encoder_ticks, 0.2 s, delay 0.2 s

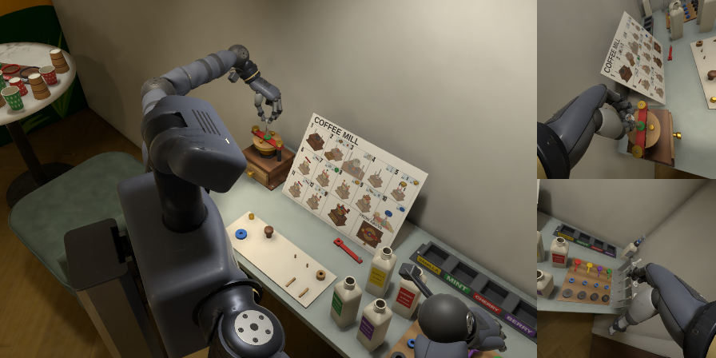R joints 72 84 -53 131 -105 80 -134, 440 -329 1140, 0 0 -100, 100 0 0, 96, tips 15 -12 123, 21 106 124, 4 106 125, -13 107 122, -28 104 102. L joints 70 84 -72 64 125 -76 -62, 460 579 1036, -9 -11 -99, -78 63 0, 8, tips 15 -34 124, 25 -57 125, 6 -57 125, -10 -42 57, -22 -41 51. Torso joints 751. Base. Camera -23 -544 1939, 28 66 -70, 91 -41 -1
2871,3004,1441,3537,848,2957,529,96,15,-12,123,21,106,124,4,106,125,-13,107,122,-28,104,102,2843,3006,1234,2779,3475,1183,1342,8,15,-34,124,25,-57,125,6,-57,125,-10,-42,57,-22,-41,51,751,0,0,2048

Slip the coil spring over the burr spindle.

2869,3005,1440,3537,845,2954,530,96,15,-12,123,21,106,124,4,106,125,-13,107,122,-28,104,102,2881,3005,1166,2773,3494,1206,1324,0,16,-41,122,23,-52,124,6,-55,124,-10,-42,57,-21,-41,52,753,0,0,2048
